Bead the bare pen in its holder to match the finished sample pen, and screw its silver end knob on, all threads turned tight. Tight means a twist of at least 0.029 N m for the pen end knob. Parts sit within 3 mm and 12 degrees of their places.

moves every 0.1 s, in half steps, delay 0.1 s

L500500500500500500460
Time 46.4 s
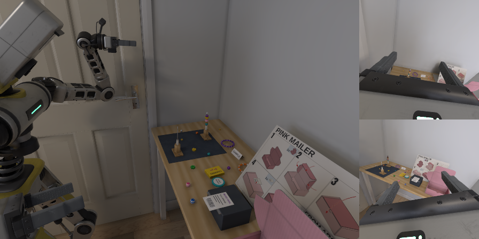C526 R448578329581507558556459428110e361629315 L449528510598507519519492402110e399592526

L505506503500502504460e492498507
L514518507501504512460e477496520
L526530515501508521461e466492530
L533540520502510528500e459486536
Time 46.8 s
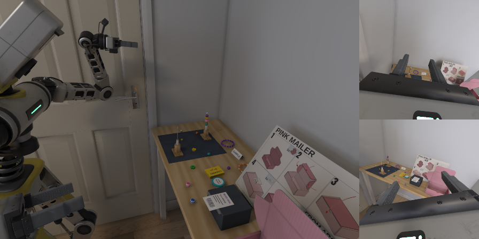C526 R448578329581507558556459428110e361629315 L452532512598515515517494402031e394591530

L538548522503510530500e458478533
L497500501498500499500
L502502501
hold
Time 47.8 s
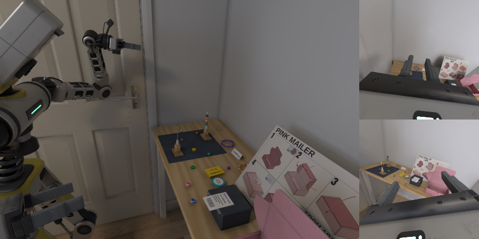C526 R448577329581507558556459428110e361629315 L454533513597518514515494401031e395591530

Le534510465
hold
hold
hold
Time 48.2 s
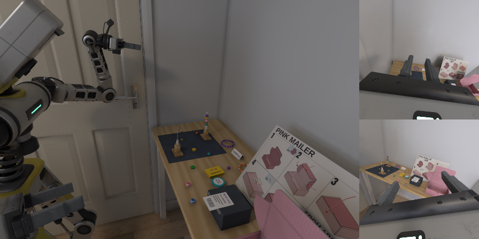C526 R448577329581507558555459428110e361629315 L454533512597518514515494401031e401593523

hold
hold
R500492500e500492500 L500490500e504490497
R500474500e500476500 L500474500e504474497
R500462500e500462500 L500462500e501462498
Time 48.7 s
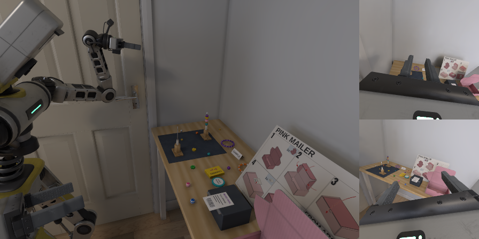C526 R448576329581507558556459428110e361627315 L454532513597518514515494401031e402590523

R500460500e500458500 L498460499e500460500
R500466500e499464502 L500466500e500466500
R500480500e499480502 L500480500e498480499
hold
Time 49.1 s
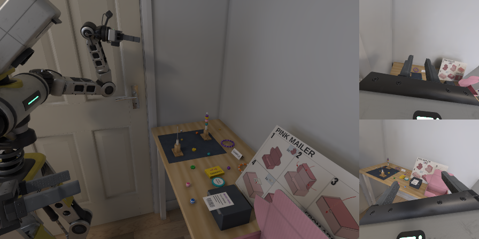C526 R448568329581507558555459428110e361619315 L454523513597518514515494401031e402583523

hold
hold
hold
B501500499
B508500493
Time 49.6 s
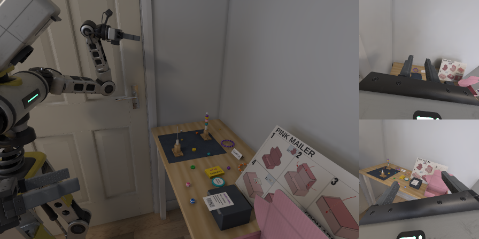C526 R448568329581507558555459428110e361619315 L454523513597518514515494401031e402583523

B519500483
B532499473
R504502500 L508502497 B544498464
B553498456
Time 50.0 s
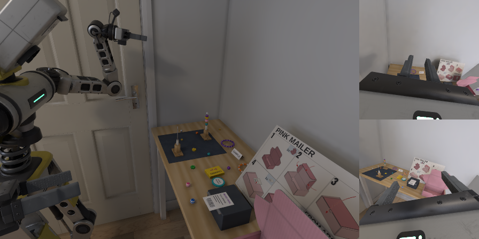C526 R452567324584507553551459424110e366619316 L469523507598518508509494401031e423583520

R501502498 L505502498 B558498451
B560497449
B560497449
B558497451
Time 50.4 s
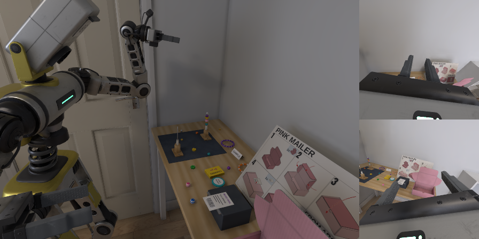C526 R463568311592507540539459418110e377619316 L509523490598518493494494400031e465583509

B552498455
B543498462
B533499471
R497498501 B522500482
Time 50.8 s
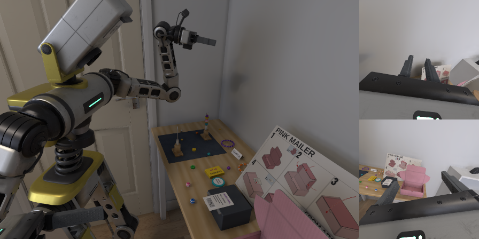C526 R471568299596507527528459413110e385619316 L540524470596519480481494402031e496583496

R501498503 L496498505 B509500493
B504500506
B509500520
B518500535
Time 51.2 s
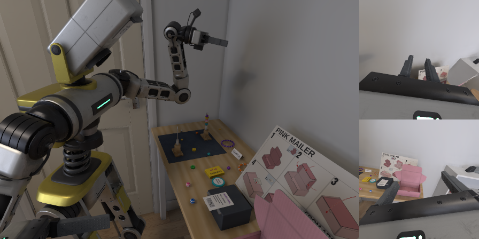C526 R474568297596507526526459413110e388619315 L544523467596518479480494402031e499583496

L506504501 B526501548
B531502558
R501500503 B535502565
R504500502 B537502569
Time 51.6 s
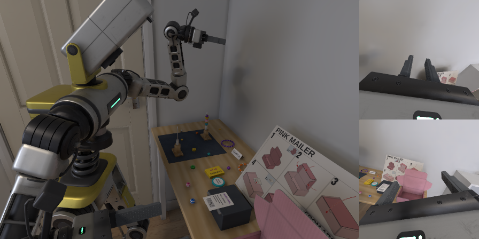C526 R499568306592507539538459417110e412619311 L545523484598518492493494400031e497583506

L502500501 B537502570
B536503568
B533502562
B528502553
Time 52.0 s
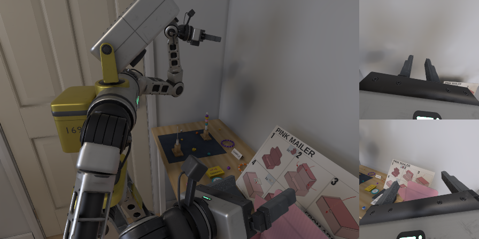C526 R537568325581507558555459427110e450619312 L543523509597518513515494401031e491583520

B521501541
R496498498 L498500499 B514500528
R495498497 L499500497 B507500514
R495500496 L502498496
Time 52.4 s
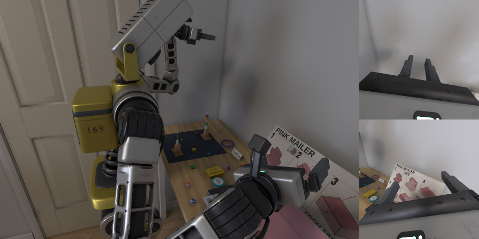C526 R557568342573507568564459436110e473619316 L539524525595518526528494404031e486583528

hold
L498500499
hold
hold
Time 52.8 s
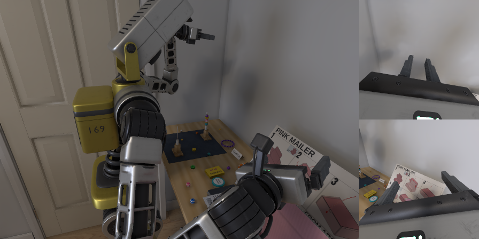C526 R558568342572507569565459436110e473619317 L539523525595518527528494404031e486583529

hold
L505524504500502504500e478514509
L511550510499504511500e456526519
L517574515499504515500e432534527
L521592517500506518500e416536529
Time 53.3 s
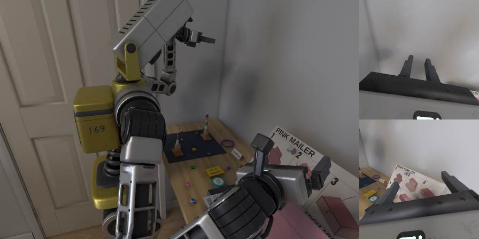C526 R558568342572507569565459436110e474619317 L541531527594523525527495404031e477588532

L521602517499508521500e429542515
L522606519499508521500
L524606520499508521500
L522606519499508521500
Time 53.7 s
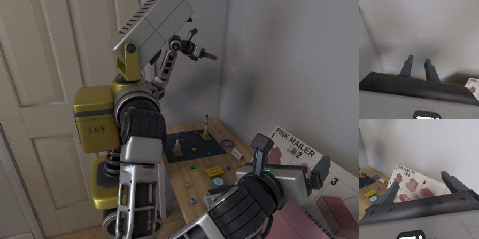C526 R558568342572507569565459436110e474619317 L546554531590538520522498403031e464598533

L522606519499508521500
L522606519499508521500e478532485
L523606517499506521500
L523606517499506521500
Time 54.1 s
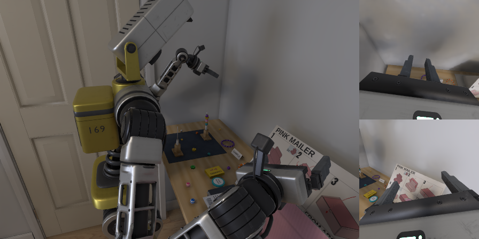C526 R558568342572507569565459436110e474619317 L550575535585551514517500401031e459603530

L520606518499508521500
L519604520499508521500
L520604518499508521500e503512488
L520606518499508521500e510512487
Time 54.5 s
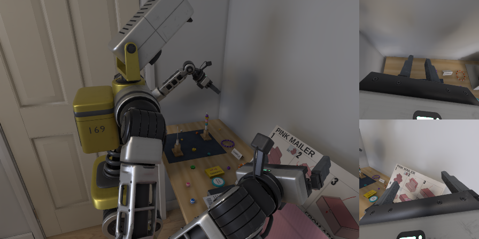C526 R558568342572507569565459436110e474619317 L555598539576565509511501401031e456607529

L522604519500506522500e516508490
L520602518500506522500e522504491
L519602520499508521500e527504489
L519604520499508521500
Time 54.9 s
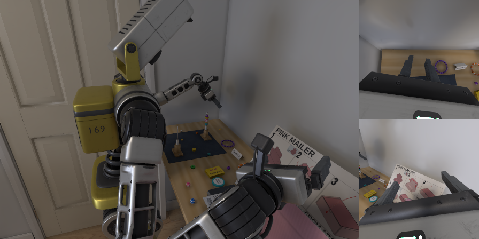C526 R558568342572507569565459436110e474619317 L559622543564577504505501400031e460609526

L520598518500506520500
L516590517500506518500
L513570515500504513500
L509550509499502511500
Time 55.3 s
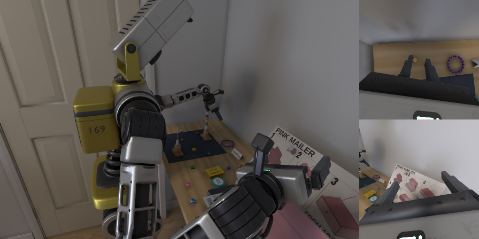C526 R558568342572507569565459436110e474619317 L564646548550587500499500400031e470608523

L505524504
hold
L499500502
hold
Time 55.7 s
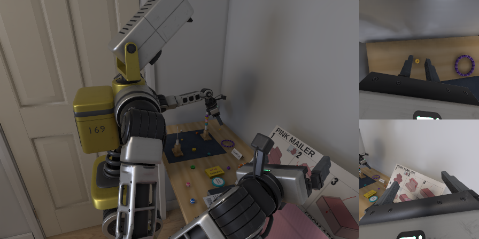C526 R558568342572507569565459436110e474619317 L565651549547588499498500400031e472608522

hold
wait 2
L500514500
L502528501
L503534499
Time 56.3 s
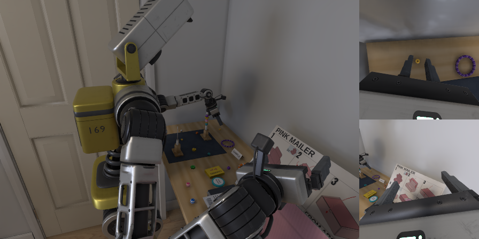C526 R558568342572507569565459436110e474619317 L565653549547588499498500400031e472608522

L503534499
L501530498
L500524500
L500514500
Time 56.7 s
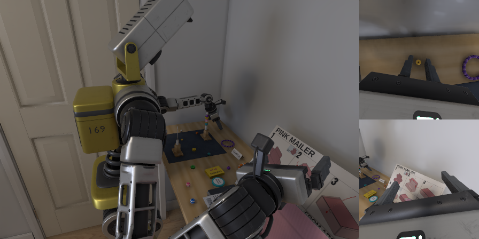C526 R558568342572507569565459436110e474619317 L565659549547588499498500400031e473609520

L500504500
hold
L500502500500502500469
hold
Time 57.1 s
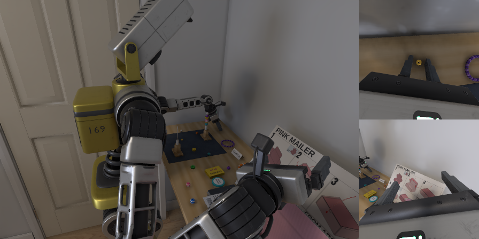C526 R558568342572507569565459436110e474619317 L565661549547588499498500400031e473609520

hold
hold
hold
hold
hold
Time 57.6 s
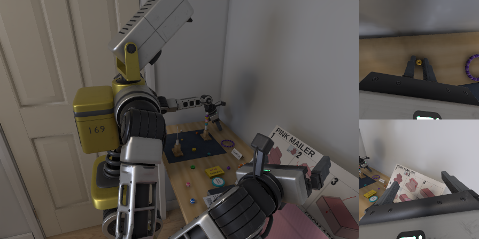C526 R558568342572507569565459436110e474619317 L565661549547588499498500400012e473609520

hold
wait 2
L500482500500498500500
L501458498e496496505
L500430496e494492508
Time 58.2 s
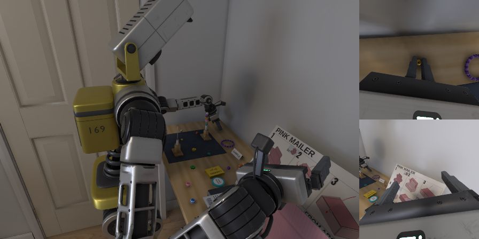C526 R558568342572507569565459436110e474619317 L565658549547588499498500400012e473609521

L497416488500498500500e491490514
L492412474e489492515
L488416459500498500500
L486424445
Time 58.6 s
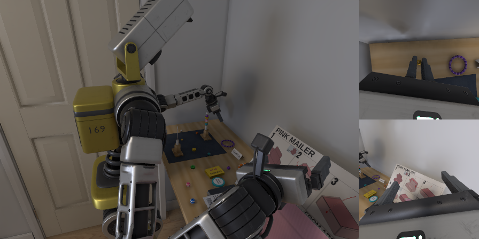C526 R558568342572507569565459436110e474619317 L564642545547588500499500400012e471608523

L483432434498498499500
L480440426498498499500
L480444422498498499500
L480446420e508508488
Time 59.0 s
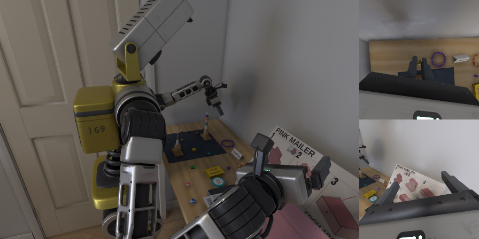C526 R558568342572507569565459436110e474619317 L561626531548588501501500400012e469608524

L480448420500498500500e514504489
L480446422e513484506
L480444420498498499500e513464524
L480446422e518454528
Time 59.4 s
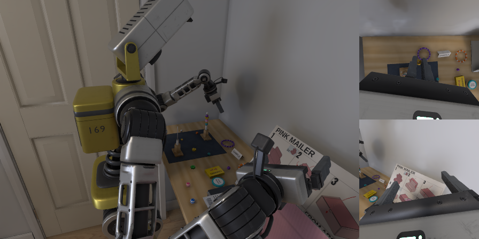C526 R558567342572507569565459436110e474619317 L556613511549587502503501400012e472605525

L480446422e526448524
L480444422500498500500e535442519
L480446422e541440513
L480450426e540438508
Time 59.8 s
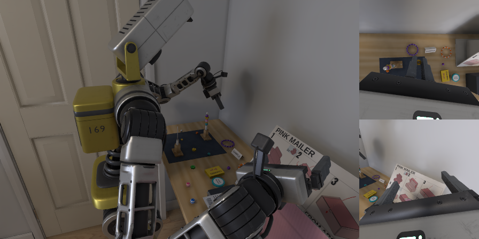C526 R558568342572507569565459436110e474619317 L552602496549587503505501400012e476596529

L482454431498500499500e541434502
L487464447498498499500e534446498
L492474465e523462498
L495486482e512480499
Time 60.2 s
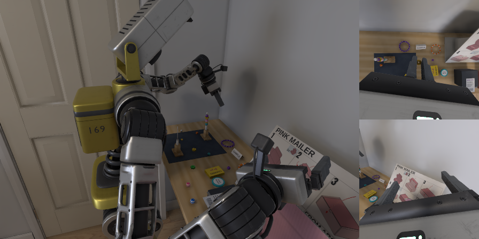C526 R558568342572507569565459436110e474619317 L548592481550587504506501400012e485582529

hold
hold
hold
B498500503
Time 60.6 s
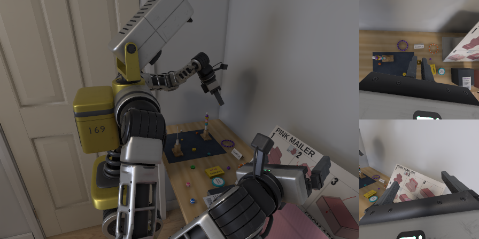C526 R558568342572507569565459436110e474619317 L547590479550587503506500400012e487580529

B491500514
B482500530
R497498501 B474499544
B467498555
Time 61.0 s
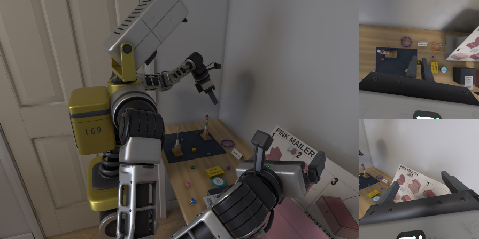C526 R557568348568507573569459440110e474619317 L538590484549587506512500401012e478580530

R500500500 L497500501 B462498563
B459498569
B459497570
R500500500 B461497567
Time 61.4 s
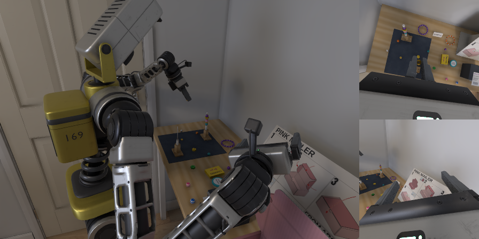C526 R552567365552507585579459455110e477619318 L506590494547587516532500405012e439580527

B465498560
B470498551
B477499539
L503500499 B486500525
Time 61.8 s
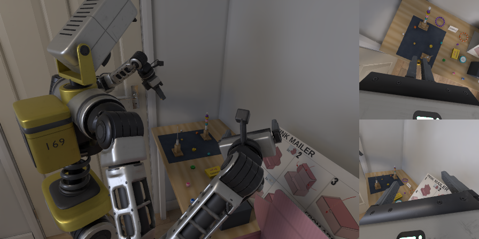C526 R544567379535507593586459471110e480619319 L475590497544587524549500413012e398580516

R503502499 L504502500
R503502499 L506502501
hold
hold
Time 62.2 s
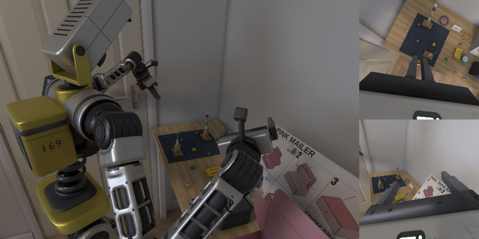C526 R544568380534507594587459472110e481619319 L473591497543587525551500414012e396580515

hold
hold
R500500500
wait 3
R500516520495498502460
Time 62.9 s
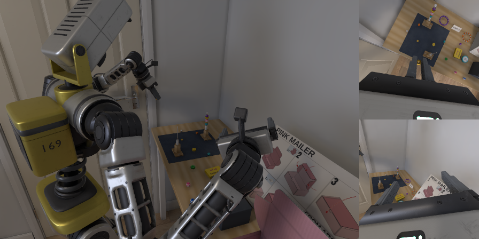C526 R544568380534507594587459472110e481619319 L473590497543587525551500414012e396580515

R498532541488498506460
R498548561485498508460
R498562574481496511463
R497568581479496512500
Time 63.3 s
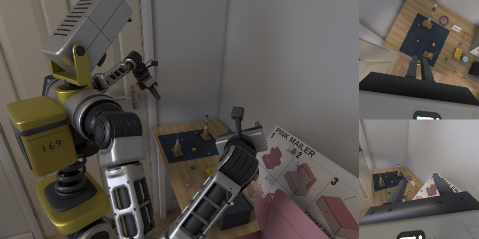C526 R544576390531517593589460477049e481618318 L473590497543587525551500414012e396580515

R495570584477496511500
R495570584477494511500
R497568585477494511500
R497570585477496511500
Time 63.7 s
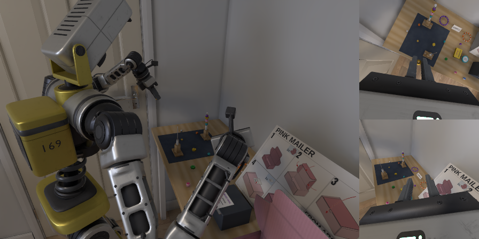C526 R542589407526533591593464487033e487615317 L473590497543587525551500414012e396580515

R495570584477496511500
R496568582477496511500e568486543
R498568583477496511500e564498561
R498570583476496513500e556508578
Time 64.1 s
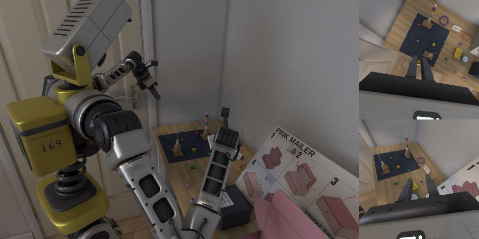C526 R541605426519551584596471496033e501610322 L473590497543587525551500414012e396580515

R496568582476496513500
R495568584479494512500
R495568584479494512500
R495568584477496511500
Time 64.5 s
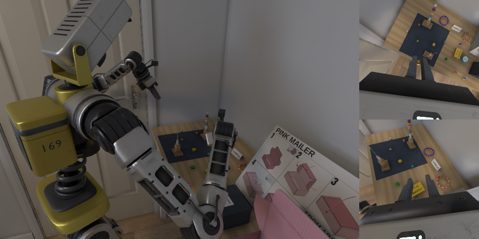C526 R540620444511566574598479504033e511613341 L473590497543587525551500414012e396580515

R495566584477496511500
R494566583477496511500
R495566582477496511500
R495564580477496511500
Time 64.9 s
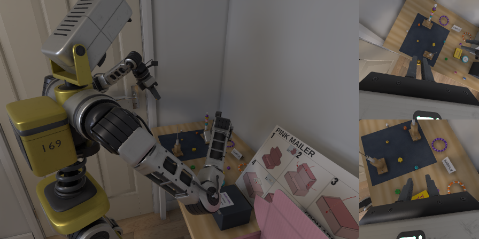C526 R538637465501580560599490511033e514614370 L473590497543587525551500414012e396580515

R496558573480496510500
R497544558485496508500
R496530540490498506500
R499516521495498502500
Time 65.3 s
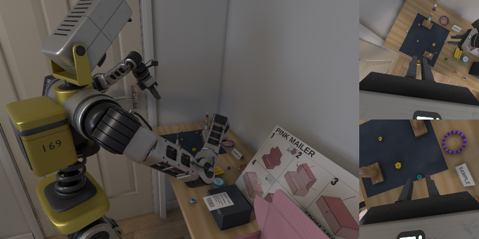C526 R537648478494587548599498515033e513611386 L473590497543587525551500414012e396580515

hold
hold
hold
hold
hold
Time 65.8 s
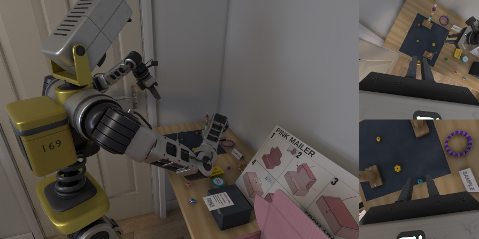C526 R537650481493588546599500516033e512609390 L473590497543587525551500414012e396580515

hold
R498514499
R498528499
R497534501
R497534501
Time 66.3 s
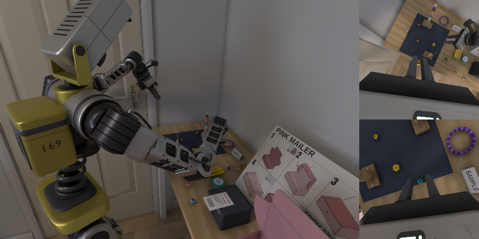C526 R537655481493588546599500516033e511610390 L473590497543587525551500414012e396580515

R498530499
R498524499
R500512500
R500504500
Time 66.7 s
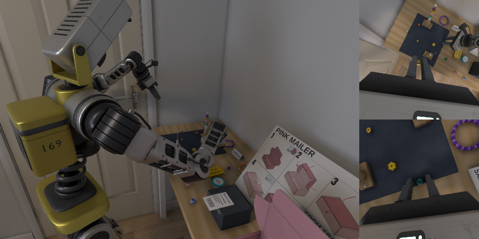C526 R536660481493588546599500516033e510611390 L473590497543587525551500414012e396580515

hold
R500500500500502500467
hold
hold
hold
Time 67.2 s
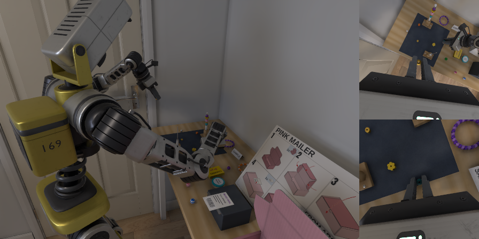C526 R537660481493588546599500515014e509612390 L473590497543587525551500414012e396580515

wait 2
R495478497500494500500
R486456496500488500500
R470436493500484500500e518490486
R452424488499482502500
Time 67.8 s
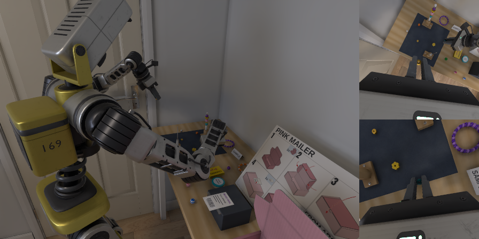C526 R535655480492588546598499519014e510611389 L473590497543587525551500414012e396580515

R441418485499480502500
R437418483499478502500
R433420482500478500500
R433422482500478500500
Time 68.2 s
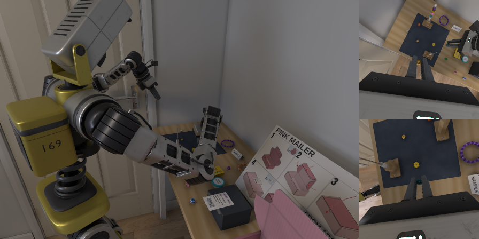C526 R523638477484588544594500534014e513610386 L473590497543587525550500414012e396580515

R435424483499478502500
R441430485499480502500e510482511
R452446488499486502500
R469464492499490502500
